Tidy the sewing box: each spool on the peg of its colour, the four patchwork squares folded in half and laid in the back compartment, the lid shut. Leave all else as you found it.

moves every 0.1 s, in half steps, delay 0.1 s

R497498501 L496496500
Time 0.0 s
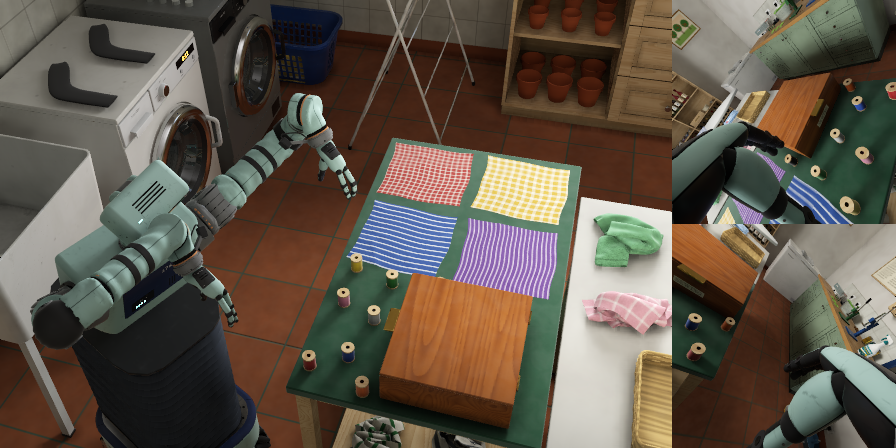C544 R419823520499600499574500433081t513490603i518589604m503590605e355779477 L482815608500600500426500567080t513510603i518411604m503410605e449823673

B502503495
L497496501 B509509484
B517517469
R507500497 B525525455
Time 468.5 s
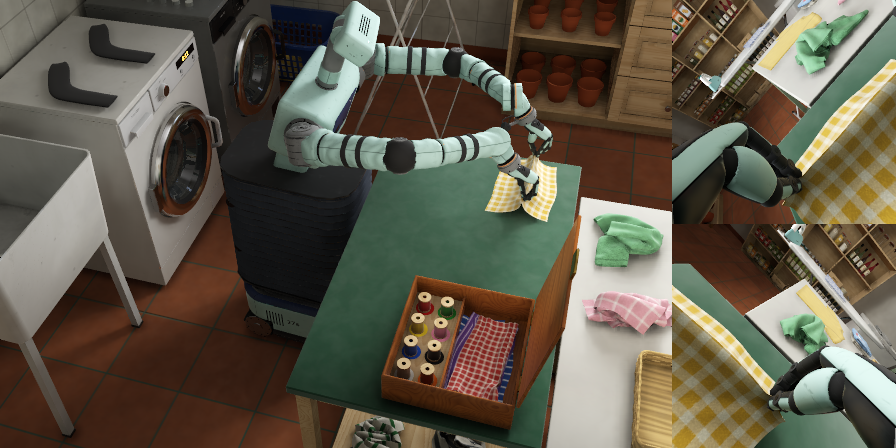C544 R613872659501600500594499465000t513537605i518547605m504542606e522815638 L630872705501600500406501534000t512469604i519462604m504460604e573838780

R489452503498500496500 L490452501499500497500
R487448502 L489448503499500497500
R483446501499500497500 L487448502499500497500
R482448503498500496500 L485446502499500497500
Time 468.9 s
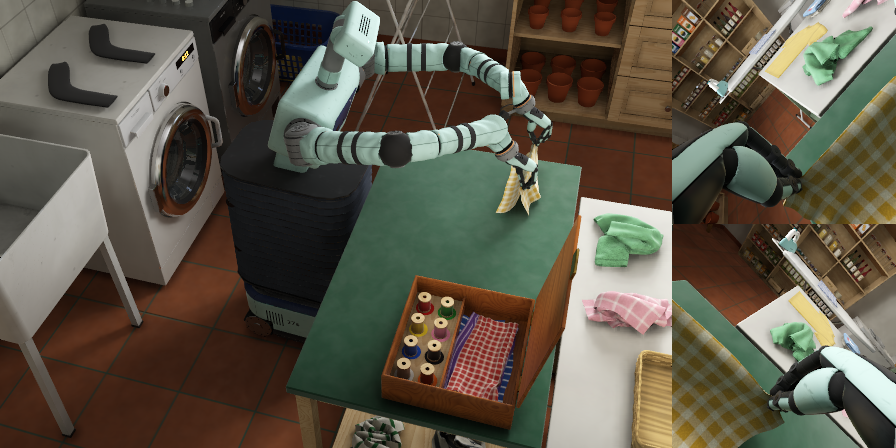C544 R611861659504600499594496466000t513537605i518547605m504542606e519809637 L629862705503600499406503534000t512469604i519462604m504460604e573833780

R480448502498500496500 L482446503499500495500
R476448505498500496500 L479446504499500495500
R474446505499500495500 L475446506499500495500
R471448506499500495500 L471448506499500495500e498472508
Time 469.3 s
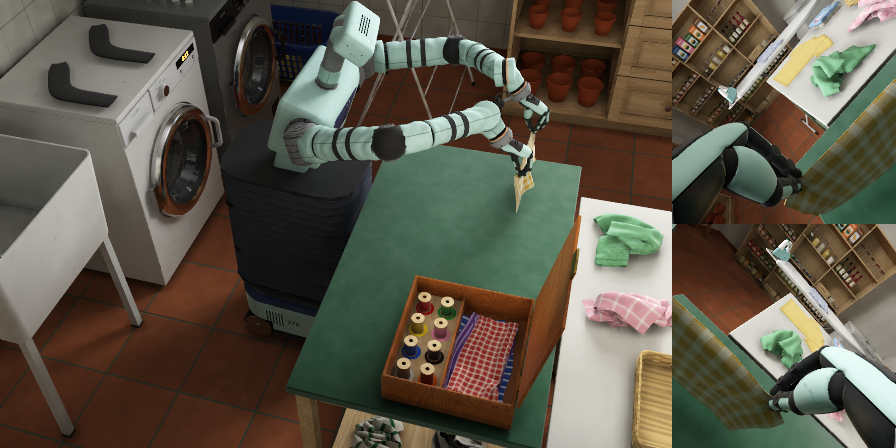C544 R607850660507600497594492466000t513537605i518547605m504542606e515802635 L625850706507600498406507534000t512469604i519462604m504460604e573828782

R468450507499500495500 L468450507499500495500
R466454506499500495500 L467452508498500496500
R465456507498500496500 L467456508498500496500
R464458509498500496500 L464458506499500495500
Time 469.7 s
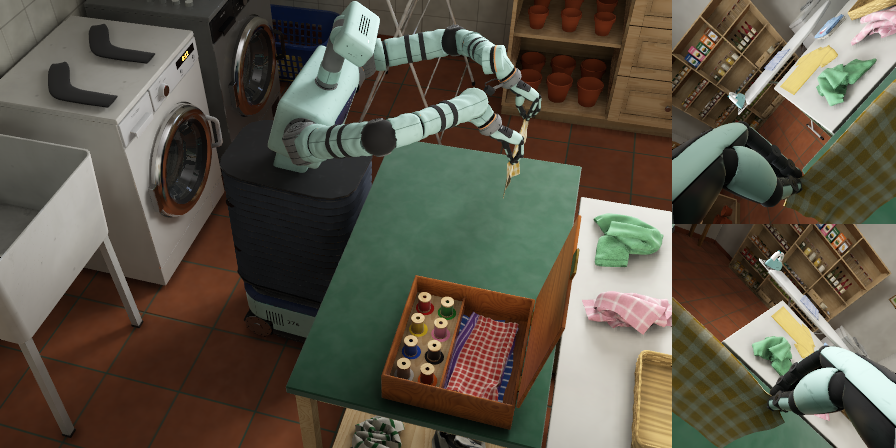C544 R600840661512599496593487466000t513537605i518547605m504542606e509796632 L619840707511599496407512534000t512469604i519462604m504460604e572822786

R463460508498500496500 L461460507499500495500
R461464507499500495500 L460464509498500496500
R458468508499500495500 L460468509498500496500
R460472509 L460472509499500495500
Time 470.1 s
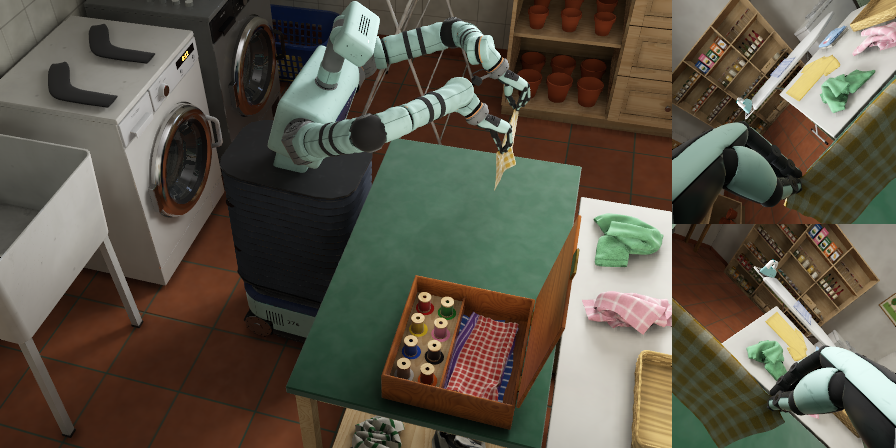C544 R592832663516598494592483466000t513537605i518547605m504542606e502790630 L611832709516599494407517534000t512469604i519462604m504460604e571817789

R461478507499500497500 L461476507
R463482508498500496500 L461482507499500497500
R466486506498500496500 L464486506499500497500
R478492506 L478492506
